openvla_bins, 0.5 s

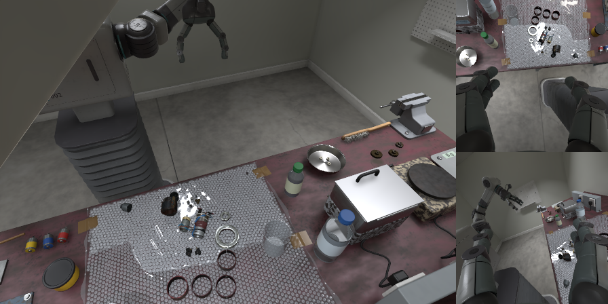R -475 -93 547, 92 -24 30, 34 88 -33, 126, tips 0 -75 146, 12 74 147, -12 74 147. L -73 -286 758, 9 94 33, -98 14 -13, 110, tips 0 64 146, 12 -63 147, -12 -63 147. Camera 800, -2 -69 -72

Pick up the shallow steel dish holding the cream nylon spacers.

128 128 128 128 128 128 255 128 128 128 128 128 128 128 128 128 183 156 163 102 67 99 158 128 119 128 128 143 128 128 143 128
